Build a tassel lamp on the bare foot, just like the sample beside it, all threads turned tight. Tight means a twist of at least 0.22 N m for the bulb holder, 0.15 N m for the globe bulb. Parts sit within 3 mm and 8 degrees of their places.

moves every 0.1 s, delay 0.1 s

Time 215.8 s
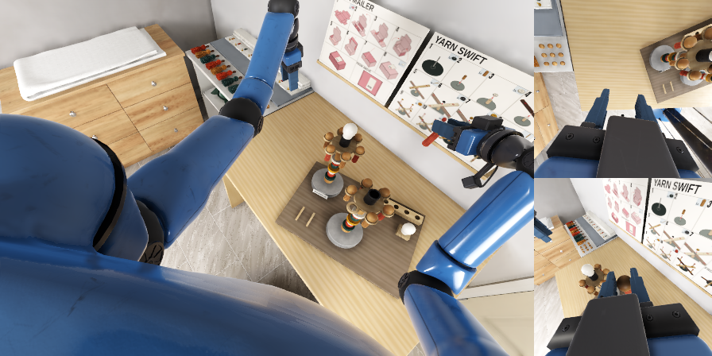C558 R611600353491547588599500510027e588635264 L521624422516599507539500408048e486594347

R500447489502501500500
R497450488502502500500
R488461485501506500500
R479477481500511501500
R472504482498514501500
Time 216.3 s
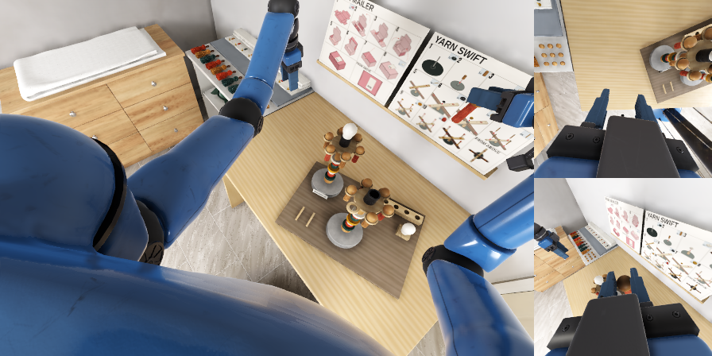C558 R606574345500544590600501500027e593625274 L521624422516599507539500408048e485594347

R469529486497514501500
R469541488497513501500
R471543489497513501500
R473544489496513501500
R473544488496513501500
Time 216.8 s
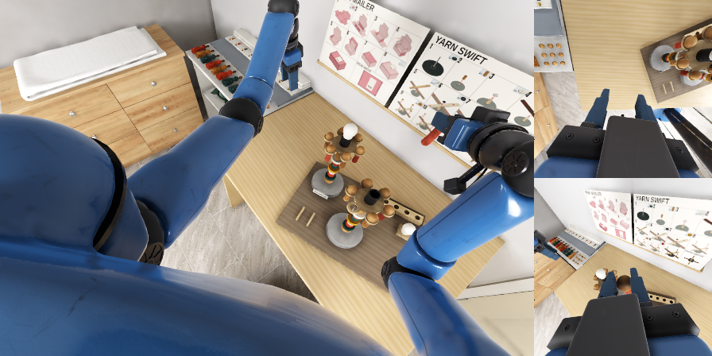C558 R592592339519549585597502477027e569641264 L521624421516599507539500408048e486594347

R472543488497513501500
R472543488497513500500
R472543488496513500500
R472543488497513501500
R473542487497513501500
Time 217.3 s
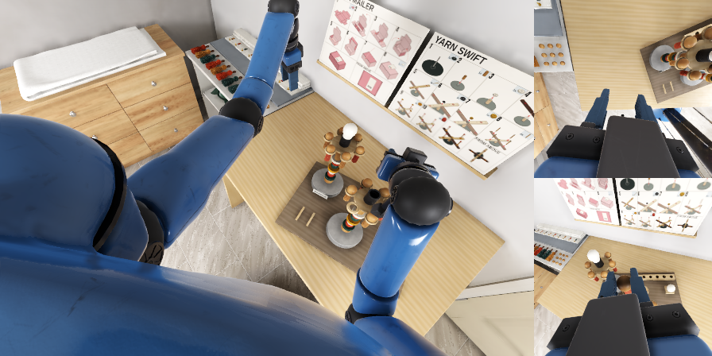C558 R575619332540555573587501451027e553651242 L521624422516599507539500408048e486594347

R475541486497512501500
R482534483498507501500
R490526482499503500500
R496518487
R499511494
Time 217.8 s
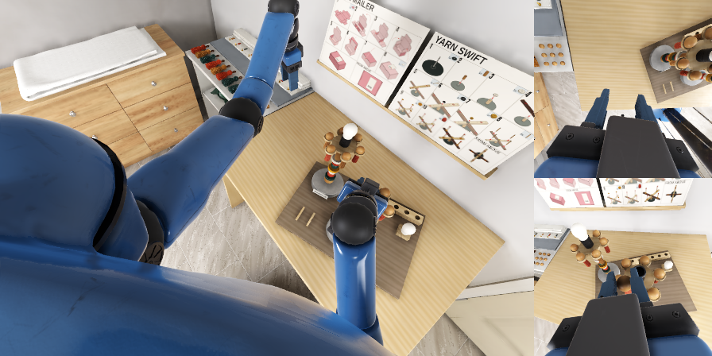C558 R566635324549557566581500441027e552653226 L521624422516598507539500408048e486594347

R500506498
hold
R499500501
hold
hold
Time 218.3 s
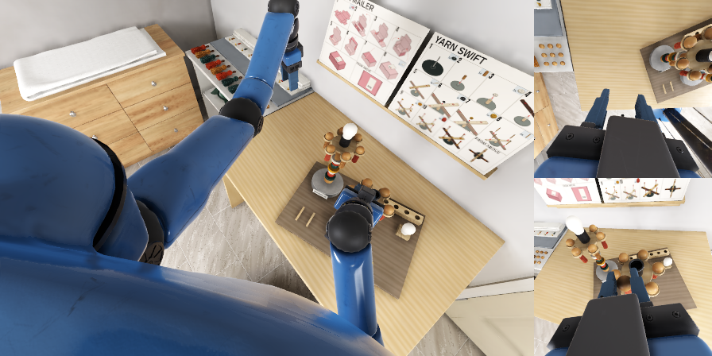C558 R566637323548557566581500441027e553653224 L521624421516599507539500408048e486594347

hold
R500500500
R500503500
R500505501
R500505501
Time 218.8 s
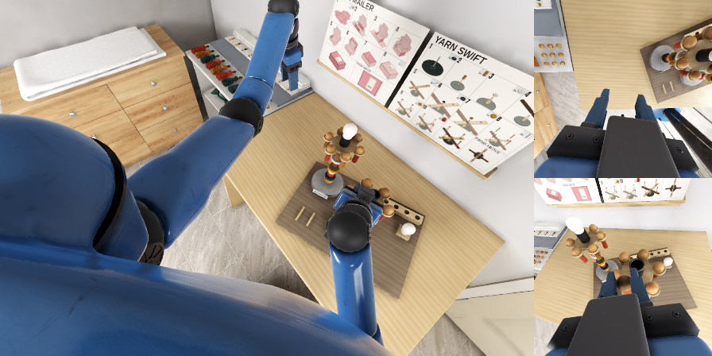C558 R566638324548557566581500441027e553654223 L521624422516599507539500408048e486594347

R500505500
R500505499
R500504499
hold
hold
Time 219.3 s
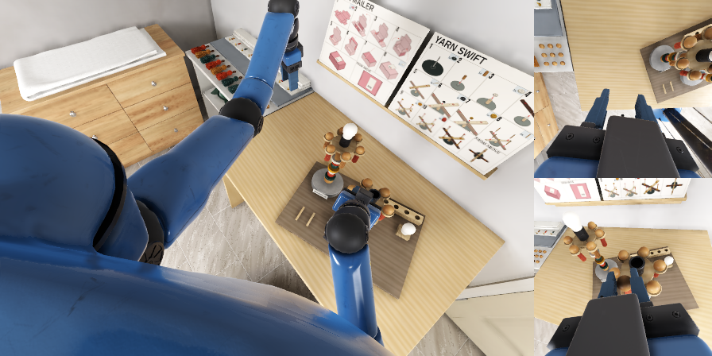C558 R566640324548557566581500441027e553654222 L521624422516599507539500408048e486594347

hold
R500508500
R500517500
R500524499
R500526499
R500521499
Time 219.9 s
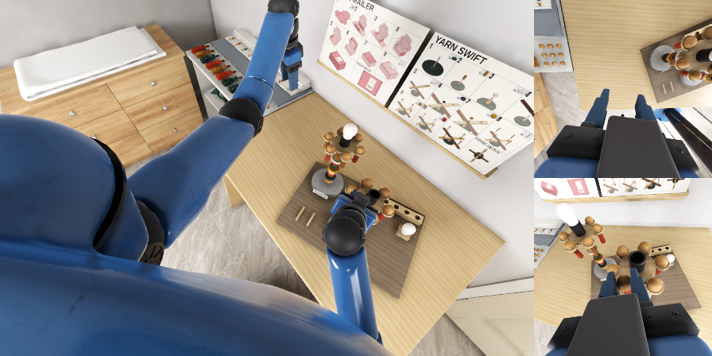C558 R566650324549557566581499441027e554654216 L521624422516599507539500408048e486594347

R500514499500500501512
R500507500
hold
hold
hold
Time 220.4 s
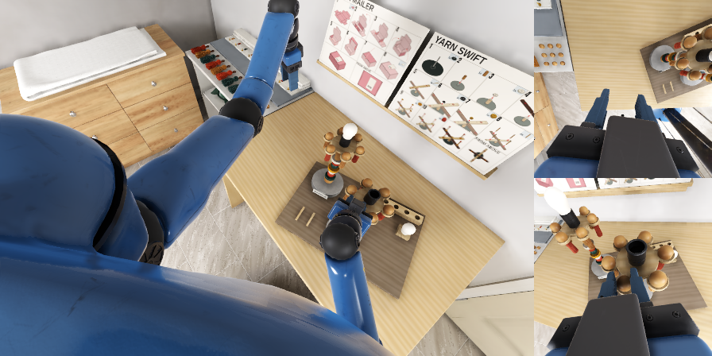C558 R566654324548558566581500441027e555653214 L521624422516599507539500408048e486594347

hold
hold
hold
hold
hold
R500490500
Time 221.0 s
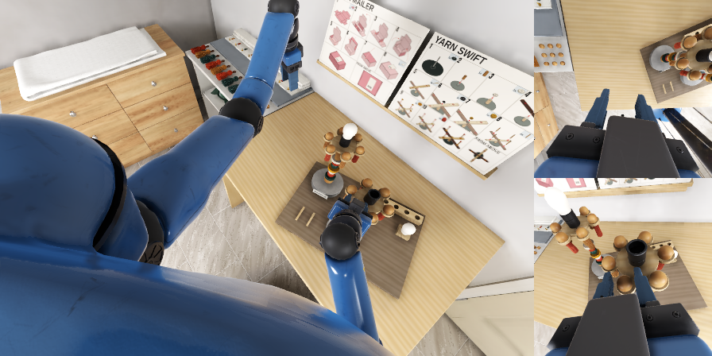C558 R566653324548558566581500441039e555653214 L521624422516599507539500408048e486594347

R502479500500500500520
R512471502
R524467505499501501500
R535468507498502501500
R541471508498502501500
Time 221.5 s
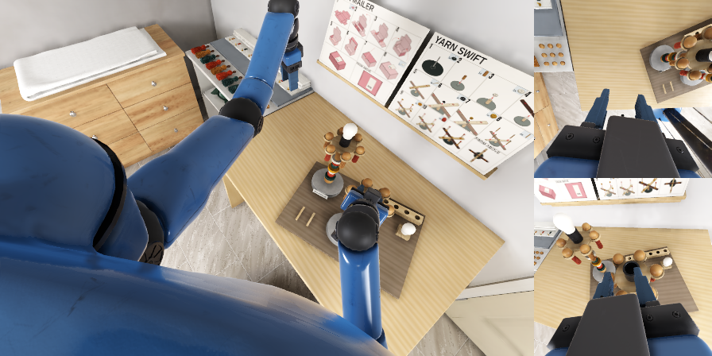C558 R576639326548559565580500440053e553653225 L521624422516598507539500408048e486594347

R544472508498502501500
R544472508498502502500
R544472508498502502500
R544473508498503501500
R544473508498503501500
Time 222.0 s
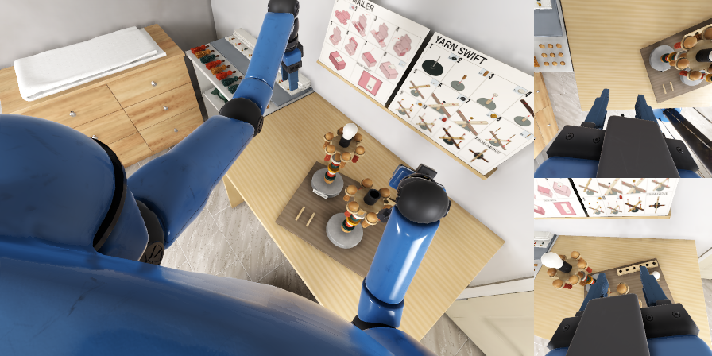C558 R600624330549563561578500437059e560649246 L521624422516598507539500408048e486594347

R543473508498502501500
R544474508498502502500
R545477508497502502500
R546490507495502504500
R544506505492501506500
